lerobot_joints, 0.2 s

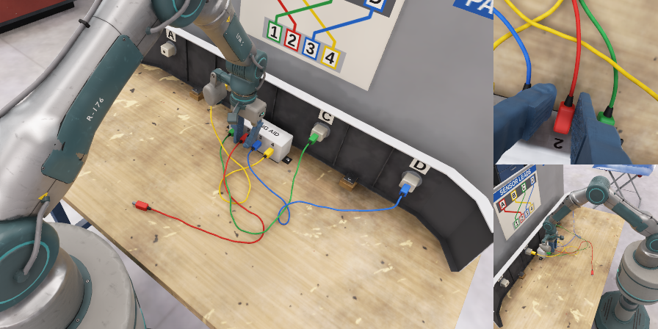R joints -5 53 88 0 39 6, 650 55 865, 1 0 -100, 1 100 0, 22. Torso joints 243. Base. Camera 27 -359 1594, 57 35 -75, 60 -80 9
{"j1.pos": -5.1, "j2.pos": 53.2, "j3.pos": 87.5, "j4.pos": -0.3, "j5.pos": 38.7, "j6.pos": 6.1, "grip.pos": 24, "t1.pos": 243.3, "forward.pos": 0.0, "left.pos": 0.0, "turn_left.pos": 0.0}

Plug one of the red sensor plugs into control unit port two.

{"j1.pos": -5.5, "j2.pos": 49.6, "j3.pos": 91.1, "j4.pos": -0.4, "j5.pos": 38.5, "j6.pos": 5.5, "grip.pos": 36, "t1.pos": 243.4, "forward.pos": -0.1, "left.pos": 0.0, "turn_left.pos": 0.0}
